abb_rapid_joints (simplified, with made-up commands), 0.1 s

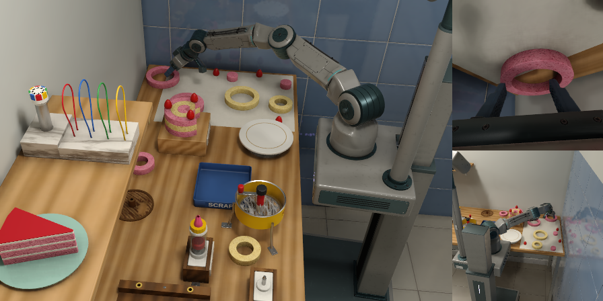R joints -129 -81 -126 47 -70 36 19, 771 -428 896, 55 -24 -80, 40 92 0, 66. Torso joints 582. Base. Camera 295 1381 2095, 10 -74 -66, -99 -16 3
MoveAbsJ [-129.3,-81.3,-125.6,47.0,-70.1,35.7,19.3], v10, fine, tool0;
g_MoveTo 66.2;
Set_torso [581.5];
Set_base [0.0,0.0,0.0];

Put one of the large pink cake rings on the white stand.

MoveAbsJ [-130.1,-80.0,-129.9,50.4,-75.7,26.3,28.7], v200, fine, tool0;
